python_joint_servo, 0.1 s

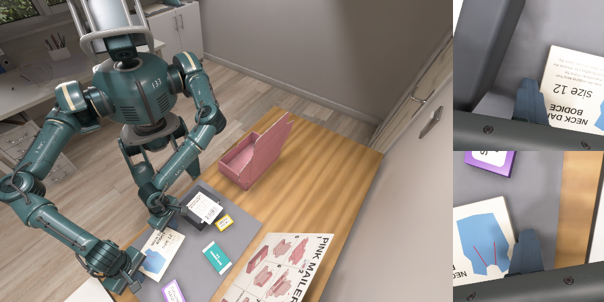R joints 83 37 -98 70 89 -68 -2, 589 -240 842, 13 9 -99, 57 -82 0, 0. L joints 92 -9 -114 67 93 -72 111, 481 -83 841, 14 9 -99, 57 -82 0, 0. Torso joints 374. Base. Camera 848 -58 1621, -57 32 -76, 50 87 -1
right.servo_j([1.451, 0.654, -1.706, 1.225, 1.551, -1.183, -0.028])
right.gripper.move(0.000)
left.servo_j([1.611, -0.164, -1.996, 1.165, 1.622, -1.249, 1.941])
left.gripper.move(0.000)
torso.move(0.374)
base.move(0.000, 0.000, 0.000)

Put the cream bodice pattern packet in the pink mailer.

right.servo_j([1.450, 0.654, -1.706, 1.235, 1.548, -1.183, -0.018])
left.servo_j([1.602, -0.176, -1.996, 1.138, 1.622, -1.251, 1.928])
